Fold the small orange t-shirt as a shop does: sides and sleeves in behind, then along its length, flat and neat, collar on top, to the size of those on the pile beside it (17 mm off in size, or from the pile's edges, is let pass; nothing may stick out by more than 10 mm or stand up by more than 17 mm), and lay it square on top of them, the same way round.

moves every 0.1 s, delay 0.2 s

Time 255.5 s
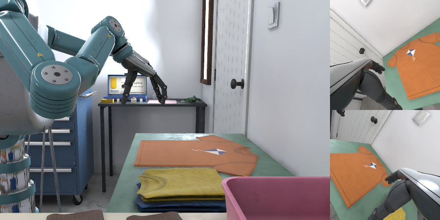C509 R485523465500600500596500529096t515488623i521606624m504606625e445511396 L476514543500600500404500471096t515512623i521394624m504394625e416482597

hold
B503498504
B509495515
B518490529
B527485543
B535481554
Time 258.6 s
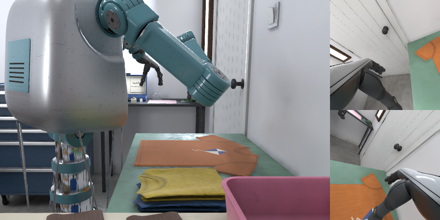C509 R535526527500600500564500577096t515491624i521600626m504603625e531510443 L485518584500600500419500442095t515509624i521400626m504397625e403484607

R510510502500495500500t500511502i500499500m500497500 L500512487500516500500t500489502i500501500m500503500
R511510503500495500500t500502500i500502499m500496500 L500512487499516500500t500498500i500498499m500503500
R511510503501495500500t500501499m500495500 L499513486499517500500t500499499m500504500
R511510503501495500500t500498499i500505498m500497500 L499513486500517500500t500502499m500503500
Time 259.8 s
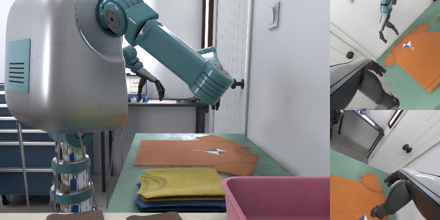C509 R550540530500600499544501590079t515502625i521599626m504593625e532508438 L484534567500600500401500514079t515498625i521401626m504407625e397489606

R511510502500494499500t500510500i500496501m500496500 L500512486499517500500t500490500i500504501m500505500
R511510503500495499500t500502500i500498500m500498500 L499513486500517500500t500498500i501502500m500502500
R511510503500495500500t500502500i500497500m500495500 L499513486500517500500t500498500i501504500m500504500
R511510503500495500500i500498499m500497500 L499513486500517500500i500499500m500501500
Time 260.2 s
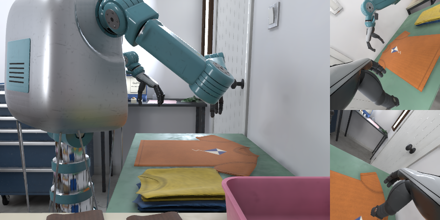C509 R554543531500600500537500593069t515507625i521593626m504590625e532508439 L484539562500600500407500536068t516493625i521407626m504411625e399490605

R511511503500494500500t500502500i500497500m500496500 L500512487500516500500t500491500i500503501m500504500
R511511503500494500500i500496500 L499513486500517500500t500499500i500501500m500502500
R511510502500495500500t500503500i500495500m500496500 L499513486500517500500t500498500i500507499m500504500e511501497
R511510502501495500500t500503500 L499513486500517500500i500507499e512501496
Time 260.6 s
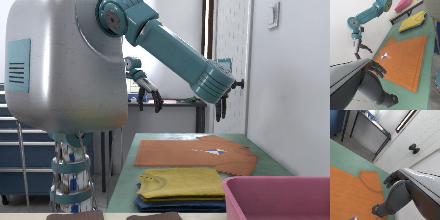C509 R559548532500600499529500596065t515508625i521589625m504585625e533507441 L484545556500600500418500558062t516489625i521410626m504414625e403491604

R511510502500495500500t500504500i500496500m500497500 L500512486499517500500t500493500i499500500
R511510503500495500500i500495500m500498500 L500512486499517500500t501480497i500506500m500507499
R511511503500495500500t500504500i500495500m500497500 L499512487500517500500t500498500i500504500m500504500
R512511503500495500500t500500499i500499500m500499500 L499513486500517500500t499504500
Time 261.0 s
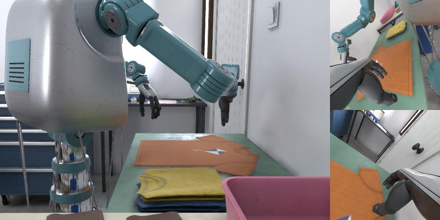C509 R563552533500600500522500598056t515512625i521584625m504582625e534507444 L484550549500600500436500577054t516485625i521414626m504417625e408493602

R511510503500494500500t500509499i500495499m500496499 L499513486500517500500t499506501i500505500m500502501
R511509503500494500500t500501500i500498500m500498500 L500512487500517500500t500496500i500503500m500501500
R511510502500495500500t500503500i500497500 L500512487500516500500t500499500m500502500
R510509502501496499500t501513498i500491499m500495499 L499512487500515500500t500498500i500502500
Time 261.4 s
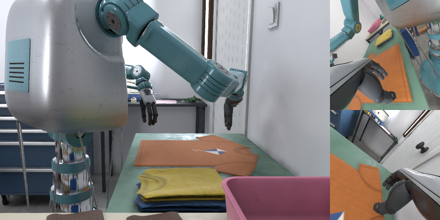C509 R569558535499600500512500599046t515518624i521578625m504578625e534507448 L483556543500600500461500592045t515483625i521422626m504422625e414496598

R508509502500496499500t500502500i501496500m500496500 L499510489500514500500t500493499i500507499m500504499
R508507502500496500500t500506500i500496500m500497500 L500509490500512500500t500499500i500503500m500502500
R507506502500496500500t499496501i500501501 L500508492500510500500t500497500i500502500
R506506502500497500500 L500506493500509500500t500502500m500501500
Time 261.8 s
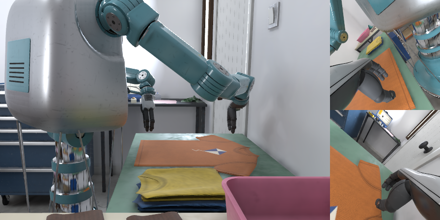C509 R573561536500600500506500600036t516523624i521573625m504574625e534507453 L483561538500600499481500598036t515478624i521427625m504425625e420498593

R505505501500498500500m500499500 L500505493500508500500i500501500m500502500
R503504501t500499500 L499505495501506500500
R503502500500499500500i500499500 L499504496501504500500
R502501500 L500502499500502500500
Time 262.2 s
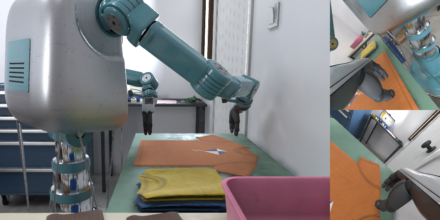C509 R575563536500600500503500600038t515521624i521574626m504573625e534507456 L483563535500600500492500600037t515479624i521427625m504426625e423500590

hold
hold
hold
R500502500 L499502500
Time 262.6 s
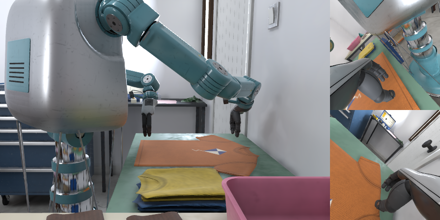C509 R575564536500600500502500600037t515521624i521573626m504573625e535507457 L483564535500600500495500600037t515480624i521427625m504427625e424500590

R500505500 L499505500
R500508501500499500500 L499508500e501500500
R499509501 L498509500500501500500
R499510501 L499509500
R499510500500499499500 L498510499
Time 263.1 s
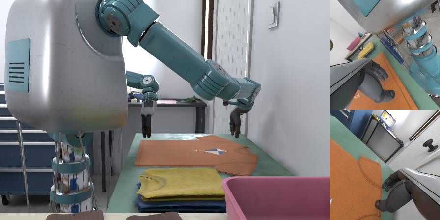C509 R576566536500600500501500600037t515521624i521573626m504573625e534508458 L483566535500600500495500600037t515480624i521427625m504427625e424500590

R500510500 L498510500
R500510500 L498510500
R500508500 L499509500500501500500
R500506500 L499506500
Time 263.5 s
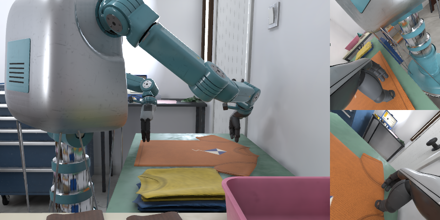C509 R575571537501600500500500600037t515521624i521573626m504573625e533509459 L482571535500600500495500600037t515480624i521427625m504427625e423503588

hold
hold
hold
R500500500 L500501500
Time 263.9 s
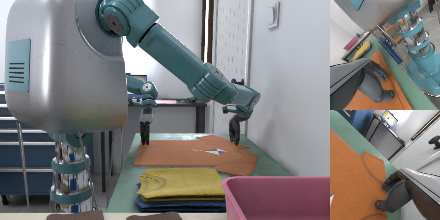C509 R575573537501600500500500600037t515521624i521573626m504573625e533509460 L481573534500600500496500600037t515480624i521427625m504427625e423503588

R500502500 L500502500
R500503500 L500503500
R500503500 L500503500
R500503500 L500503500
R500504500 L500503500
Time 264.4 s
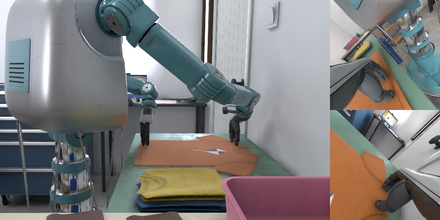C509 R575574537501600500500500600037t515521624i521573626m504573625e532510460 L481574535500600500496500600037t515480624i521427625m504427625e423504587

R500504500 L500504500
R500504500i500501500 L500504500
R500504500499499500500
hold
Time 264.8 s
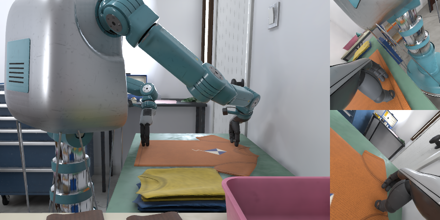C509 R575574537501600500500499600038t515520624i521572625m504573625e532510461 L481574534500600500496500600037t515480624i521427625m504427625e423504587

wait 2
Lt500499501m499499501
Ri501502500
Rt499501500 Lm499498501
Lt500498500
hold
Rt499503500i500499500m500498500 Lt500497499i500501500m500501500
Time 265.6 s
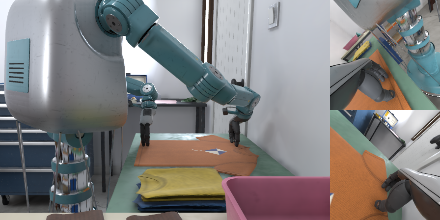C509 R575574537501600500500500600038t515520624i522573625m504573625e532509461 L481574534500600500496500600037t515480625i521427625m504427625e423504587

Rt500506499i499498500m500499500 L500503500500500500500t500494499i500502500
Rt501516497i499491499m500496499 Lt501490498i500505499m500503499
Rt502525493i499485496m500492498 L500503501t501488498i500507499m500504499
Rt502525492i500483495m500491497 Lt501488497i500508498m500504499
Rt501515495i500489497m500493498 Lt501485496i500510498m501506499
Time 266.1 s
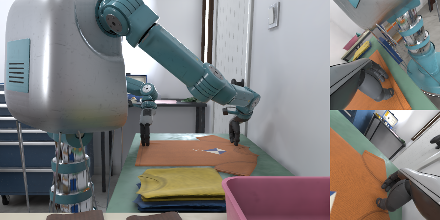C509 R575575537501600500499500600017t516535621i521564624m504568624e532510462 L482574534500600500496500600025t516471623i521431625m504430624e423504587

Rt500502500i500497500m500497500 Lt501491498i500507499
R500502500t499497502i500499501m500500502 Lt500499500i500502500m500502500
R500503500t499495503i500501501 L500503500t499504502
Rt499494503i500501502 Lt499505502i500499501m500500501
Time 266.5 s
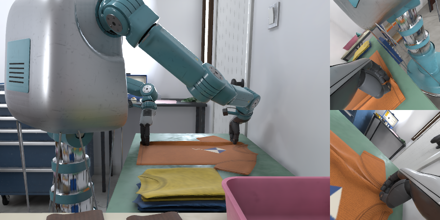C509 R575575537501600500499500600003t517542620i521559623m504562623e532510462 L482575534500600500496500600007t516460621i521439623m505436623e423504587

Rt499495502i500502501m500500501 L500503501t500505502i500497501
Rt499495502i500503502
Rm500500501 Lt500504501i500497501
Rt500494501i500504501m500502501 Lt500505501i500497501m500499501
Rt500492501i500507501m500504501 Lt500507501i500496501m500498501
Rt500491502i500508502m500505501 Lt500508501m500497501
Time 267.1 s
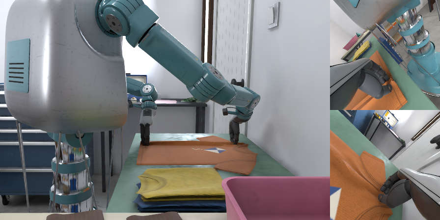C509 R575574537501600500499500600008t516537623i521558624m504562624e532510462 L482575534500600500496500600013t516465623i521438624m505436624e423504587

Rt499491502i501507502 L499503501i500495501
Rt499492502i501507502m499504501 Lt500506502i501495502m499497502
Rt499495501i501504501m499501501 L500503501t500502501i501498501m500500501
R499504498i500504501 Lt500497500i500500501
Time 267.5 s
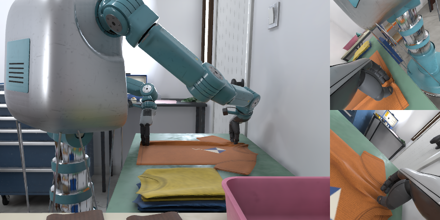C509 R575574537501600500499500600020t515530624i521564625m504566625e532509462 L481574534500600500496500600021t515471624i521435625m504435625e423504587

Rm500499500 Lt501487497i500507498m500504499
Rt500497501m500498500 Lt502482495i499510497m500506498
Rt500501501i500499501m500496500 L500503501t502483495i499511497m500506498
Rt501509498i500494499m501497499 Lt501487495i500508497m500505498
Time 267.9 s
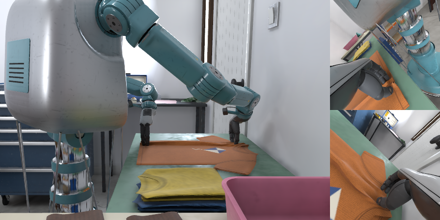C509 R575574537501600500499500600023t515528624i521565625m504566626e532510461 L482575534500600500496500600007t516461622i521440623m504438624e423504587

Rt502519494i500487496m501493497 L500502500t501491497i500507498m500503500
R500504499t502521493i499486495m500493497 Lt501494498i500505499
Rt501510497i499493498m500496499 L500503500t500497500i500504500m500501501
R500503500t500503500i500498500m500500501 Lt500499500i500502500m500500501
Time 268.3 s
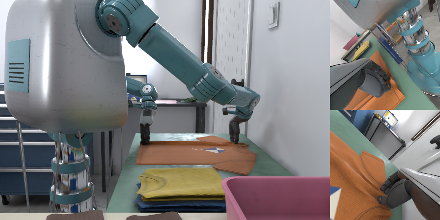C509 R575575537501600500499500600003t516540622i521557623m504560624e532510461 L482575534500600500496500600002t516459621i521441623m504441623e423504587

Rt500500501i500499500 Lt500501500i500501500
Rt500499501 Lt500501501
Rt500499501i500500501 Lt500501501i500500501
Rt500497501i500501501 Lt500502501i500499501m500499501
R500504499t499495501i500502501m500500501 Lt499504501
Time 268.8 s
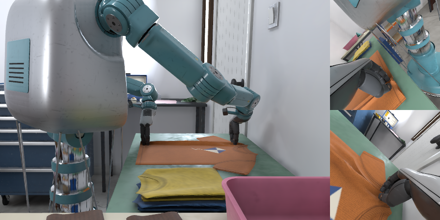C509 R575574537501600500499500600003t516540623i521556624m504559624e532510462 L482575534500600500496500600004t516461623i521442624m504442624e423504587

Rt499500500i500501500m500501500 Lt499500500i500499500
Rt500506498i500498499m500499500 Lt501493498i500503499m500501500
Rt501511496i500495498m500497499 Lt501486496i500507498m500503499
Rt501514495i500492497m500496499 L499503501t502484494i499509497m500504498
Rt503523490i499486494m500493497 Lt503476488i499516493m500508496
Rt503528486i499482492m500492496 Lt504473486i499519492m500509496
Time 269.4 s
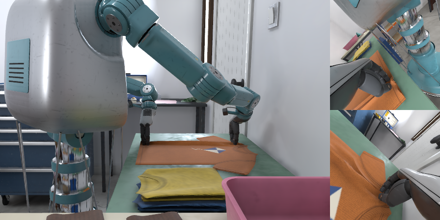C509 R575575537501600500499500600002t516540622i521556624m504558624e532510462 L482575534500600500496500600002t516459623i521443624m504443624e423504587

Rt504529484i499481491 L500504501t504472485i499520491m500509496
Rt503530484i498480491m501492496 Lt504471485i497520491
Rt503530484 Lt504471484i496520490m501508496
Ri500479490m501491496 L499503501t504470484i495520491
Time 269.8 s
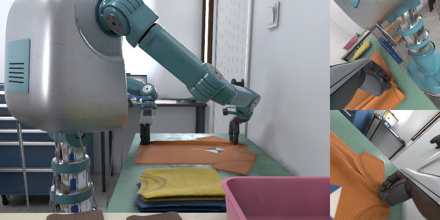C509 R575575537501600500499500600000t515542622i520556624m504556623e532510461 L482575534500600500496500600000t516458622i525444624m503446623e423504587

Li492516493m501509497
Rt505530484 Li495519491
Ri500478490 L500504501t507470484i500521490
Li500521490m501510496
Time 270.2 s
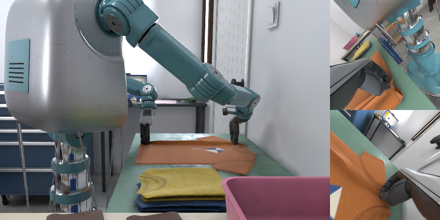C509 R575574537501600500499500600000t515542623i520556624m505556623e532510462 L481574534500600500496500600000t512457622i519445624m504445624e423504587

hold
Rt504531483 Lm501510495
R499503499 Lt507469483
R499502499 L500502501
R500500500 L499500501
R500496500m500491496 L499496502
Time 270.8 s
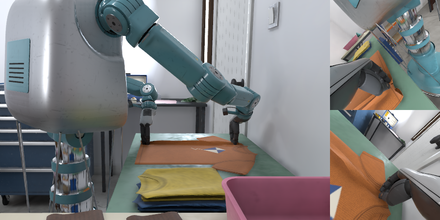C509 R575574537501600500500500600000t516542623i521556625m505555623e532510461 L482574534500600500496500600000t512457622i521445624m504446624e423504587

R499491500500500501500 L499492502i499522489
R499488501i498478489 L500489502
R500487501 L499487502
R500487502 L499486503
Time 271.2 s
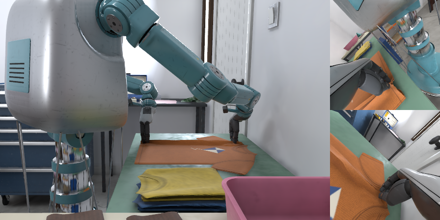C509 R575571537500600500500500600000t516542623i522556625m505554623e533509460 L481571535500600500496500600000t513457622i521445624m504445624e423503588

R499486503t503532483 L499486504
R499485503503501501500 L499485505499500500500
R499484503505501501500 L499484505498499501500
R499484504507501500500i497477489 L499484506497499501500
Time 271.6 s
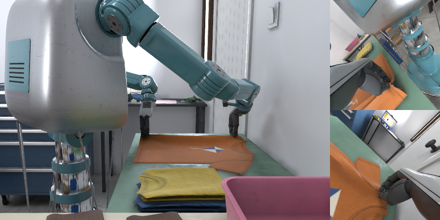C509 R575565538499600501500499600000t517542623i523556625m505554623e534508458 L481565537500600500496500600000t513457622i521445624m504445624e421500591

R499483505507501500500 L499484507496499500500
R498484506507500500500m500491496 L498483507496500500500
R499484507506500500500 L498484508497500500500
R499488505505501500500 L499487506498499500500
